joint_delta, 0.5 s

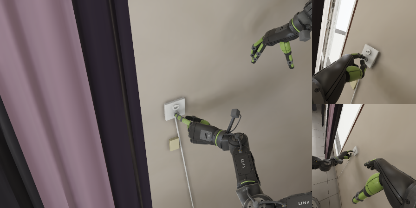R joints 128 42 -78 110 -85 101 -111, 406 -144 1274, 0 0 -100, 100 0 0, 96, tips 15 -12 123, 21 106 124, 4 106 125, -13 107 122, -28 104 102. L joints 66 16 -85 83 -12 -49 149, 651 -80 996, 53 -73 -42, -85 -47 -25, 0, tips 33 -78 94, 33 -113 120, 5 -41 64, -10 -37 58, -22 -37 54. Torso joints 434. Camera 273 1032 2146, 32 -67 -67, -93 -37 -6

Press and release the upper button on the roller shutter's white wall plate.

R501501501502501501502500 L526525513550553483459500t500500501i497502501m500500501r500500500l500500500
